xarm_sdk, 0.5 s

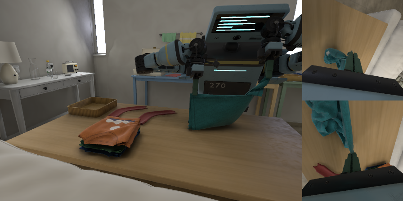R 461 -171 174, 24 0 -97, 96 17 24, 2. L 429 120 260, 37 -2 -93, 93 1 37, 2. Base. Camera 1256 -133 354, -92 -29 -27, -30 95 0
right.set_servo_cartesian([460.6, -171.4, 173.9, 166.2, 2.2, 99.6])
right.set_gripper_position(18)
left.set_servo_cartesian([428.7, 119.9, 259.8, 158.5, 1.4, 90.1])
left.set_gripper_position(15)
base.move(0.0, 0.0, 0.0)

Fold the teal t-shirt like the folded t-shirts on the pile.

right.set_servo_cartesian([431.1, -181.7, 180.2, 164.3, 0.0, 89.8])
right.set_gripper_position(27)
left.set_servo_cartesian([428.3, 124.0, 271.5, 156.5, 0.3, 90.0])
left.set_gripper_position(18)
base.move(0.0, -0.1, 0.0)
